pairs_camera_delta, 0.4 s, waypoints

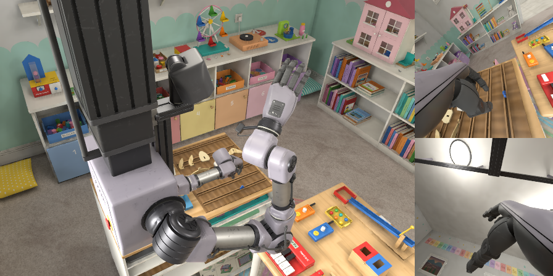R 223 -157 948, 51 -57 64, 1 -75 -67, 96, tips 15 -12 123, 26 105 124, 5 106 125, -16 106 122, -40 102 103. L 145 188 1747, 1 75 66, -61 53 -59, 13, tips 15 -27 125, 22 -67 126, 5 -44 74, -11 -40 66, -27 -38 59. Base. Camera 1388, 2 -77 -64

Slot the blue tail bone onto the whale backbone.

R: position x=+0 y=+0 z=+0 rotation rx=+0.0 ry=-0.1 rz=+0.0 thumb thumb_x=+0 thumb_y=+0 thumb_z=+0 index index_x=+0 index_y=+0 index_z=+0 ring ring_x=+0 ring_y=+0 ring_z=+0 | L: position x=+41 y=-7 z=+11 rotation rx=+0.2 ry=+5.7 rz=+4.4 grip=-1 thumb thumb_x=+0 thumb_y=+0 thumb_z=+0 index index_x=+0 index_y=-1 index_z=+0 middle middle_x=+0 middle_y=+0 middle_z=+0 ring ring_x=+0 ring_y=+0 ring_z=+0 little little_x=+0 little_y=+0 little_z=+0 | base forward=+0 left=+0 turn_left=+0.0
